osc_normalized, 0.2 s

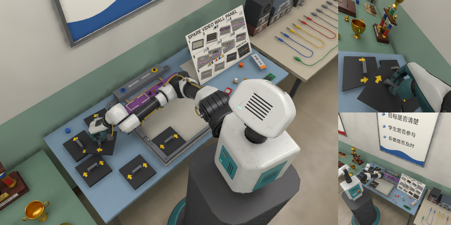R 409 -486 110, 0 0 -100, 87 -49 0, 7, tips 15 37 125, 23 59 125, 6 59 126, -10 42 56, -22 42 51. Base. Camera 431 304 1367, -25 -51 -82, -90 44 -1

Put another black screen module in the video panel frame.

[0.001, 0.001, 0.000, 0.000, 0.000, 0.000, 1.00, 0.000, 0.000, 0.000, 0.000, 0.000, 0.000, 0.000, 0.000, 0.000, 0.000, 0.000, 0.000, 0.000, 0.000, 0.000, -0.063, 0.049, -0.183]
